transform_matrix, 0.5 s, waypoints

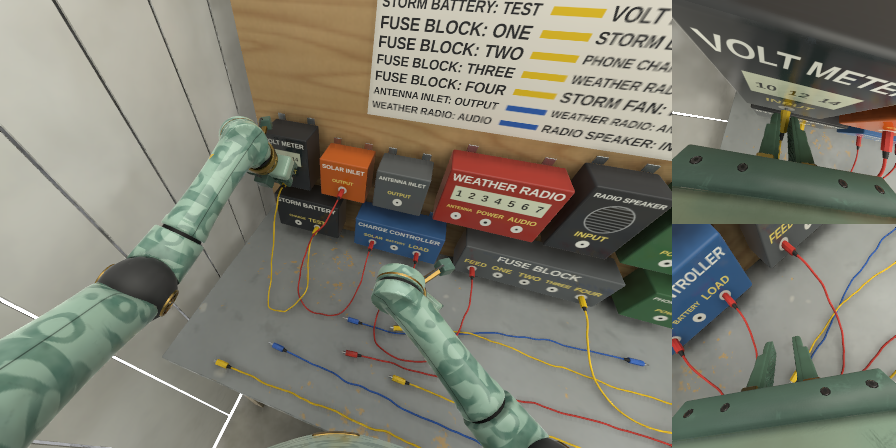R 404 -193 916, 38 -44 -81, -76 -65 0, 23. L 660 133 1049, 52 -18 -84, -32 -95 0, 11. Base. Head 0 47. Camera 112 1 1477, 68 0 -73, 0 -100 0
right matrix: 0.525 -0.762 0.378 0.404 -0.622 -0.647 -0.441 -0.193 0.580 -0.004 -0.814 0.916; gripper: 0.023
left matrix: 0.793 -0.321 0.517 0.660 -0.268 -0.947 -0.176 0.133 0.546 0.001 -0.837 1.049; gripper: 0.011
base: 0.000 0.000 0.000
head: 0.000 0.826

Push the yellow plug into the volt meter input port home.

right matrix: 0.527 -0.762 0.376 0.406 -0.623 -0.647 -0.440 -0.193 0.579 -0.002 -0.815 0.915
left matrix: 0.788 -0.319 0.526 0.668 -0.265 -0.948 -0.178 0.131 0.556 0.001 -0.831 1.048; gripper: 0.000
